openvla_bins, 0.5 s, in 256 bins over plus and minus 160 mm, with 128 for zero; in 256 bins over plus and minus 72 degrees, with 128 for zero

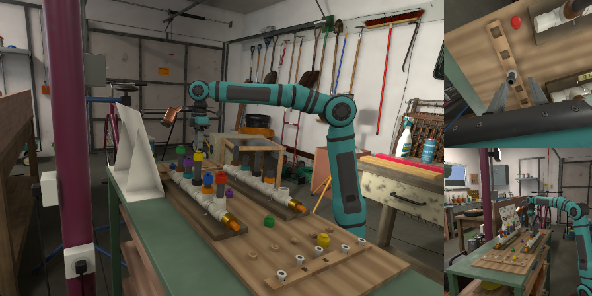R -102 -16 1117, -5 97 22, 42 22 -88, 42. Camera 376, 6 -97 -22

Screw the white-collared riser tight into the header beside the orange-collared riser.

118 139 138 128 119 125 98
